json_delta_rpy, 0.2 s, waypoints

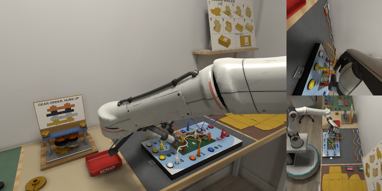R 541 -57 72, -27 -77 -58, 90 -41 12, 6, tips 24 47 155, 25 86 156, 9 62 105, -14 57 93, -31 56 84. Base. Camera 90 313 419, 84 -44 -31, -48 -88 -3

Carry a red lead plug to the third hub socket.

{"arm": {"position": {"x": 3.9, "y": 6.2, "z": 34.3}, "rotation": {"roll": 5.9, "pitch": -2.2, "yaw": 1.4}, "grip": 0.06, "thumb": {"thumb_x": 0.0, "thumb_y": -1.3, "thumb_z": 0.0}, "index": {"index_x": -0.1, "index_y": 1.2, "index_z": 0.6}, "middle": {"middle_x": 0.0, "middle_y": 0.1, "middle_z": 0.2}, "ring": {"ring_x": -0.1, "ring_y": -0.1, "ring_z": 0.2}, "little": {"little_x": 1.0, "little_y": -1.0, "little_z": 0.8}}, "base": {"forward": -0.1, "left": 0.1, "turn_left": 0.0}}
